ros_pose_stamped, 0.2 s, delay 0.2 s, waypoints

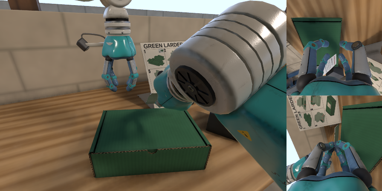R 476 -6 939, 84 17 -52, -50 62 -60, 0, tips 0 -5 123, 6 0 123, 0 7 123, -6 0 123. L 523 116 938, 1 0 -100, 54 84 0, 39, tips 0 27 123, 27 0 123, 0 -26 123, -26 0 123. Base. Head 7 25. Camera 169 11 1075, 90 12 -42, 13 -99 0
right_pose: {position: {x: 0.4759, y: -0.0058, z: 0.9393}, orientation: {x: -0.412, y: 0.769, z: -0.142, w: 0.468}}
right_gripper: {position: 0.0000}
right_thumb: {thumb_x: 0.0000, thumb_y: -0.0055, thumb_z: 0.1230}
right_index: {index_x: 0.0064, index_y: 0.0000, index_z: 0.1232}
right_middle: {middle_x: 0.0000, middle_y: 0.0067, middle_z: 0.1226}
right_ring: {ring_x: -0.0064, ring_y: 0.0000, ring_z: 0.1230}
left_pose: {position: {x: 0.5235, y: 0.1164, z: 0.9376}, orientation: {x: 0.281, y: 0.960, z: 0.000, w: 0.003}}
left_gripper: {position: 0.0393}
left_thumb: {thumb_x: 0.0000, thumb_y: 0.0265, thumb_z: 0.1232}
left_index: {index_x: 0.0266, index_y: 0.0000, index_z: 0.1228}
left_middle: {middle_x: 0.0000, middle_y: -0.0262, middle_z: 0.1227}
left_ring: {ring_x: -0.0263, ring_y: 0.0000, ring_z: 0.1230}
base: {forward: 0.0000, left: 0.0000, turn_left: 0.000}
head: {pan: 0.128, tilt: 0.437}

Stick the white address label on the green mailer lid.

right_pose: {position: {x: 0.4733, y: 0.0141, z: 0.9093}, orientation: {x: -0.427, y: 0.799, z: -0.121, w: 0.405}}
right_thumb: {thumb_x: 0.0000, thumb_y: 0.0125, thumb_z: 0.1110}
right_index: {index_x: -0.0106, index_y: 0.0000, index_z: 0.1122}
right_middle: {middle_x: 0.0010, middle_y: -0.0093, middle_z: 0.1137}
right_ring: {ring_x: 0.0128, ring_y: 0.0000, ring_z: 0.1104}
left_pose: {position: {x: 0.5247, y: 0.1065, z: 0.9326}, orientation: {x: 0.282, y: 0.960, z: 0.000, w: 0.003}}
left_gripper: {position: 0.0398}
left_thumb: {thumb_x: 0.0000, thumb_y: 0.0266, thumb_z: 0.1236}
left_index: {index_x: 0.0274, index_y: 0.0000, index_z: 0.1235}
left_middle: {middle_x: 0.0000, middle_y: -0.0268, middle_z: 0.1234}
left_ring: {ring_x: -0.0267, ring_y: 0.0000, ring_z: 0.1232}
head: {pan: 0.128, tilt: 0.439}
